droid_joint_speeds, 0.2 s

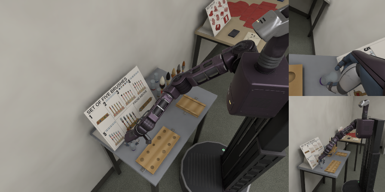R joints 56 -4 -87 53 27 -50 58, 560 128 58, 0 0 -100, 95 30 0, 20, tips 13 17 104, 13 62 105, 6 36 62, -8 34 56, -18 33 49. Torso joints 741. Base. Camera 347 572 1058, 16 -61 -77, -98 -17 -7

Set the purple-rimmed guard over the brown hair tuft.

[-0.04, -0.07, -0.03, -0.18, 0.00, 0.12, -0.01, 0.75, 0.000, 0.000, 0.000, 0.000, 0.000, 0.000, 0.000, 0.000, 0.000, 0.000, 0.000, 0.000, 0.000, 0.000, 0.000, 0.000, 0.000, 0.000, 0.00]
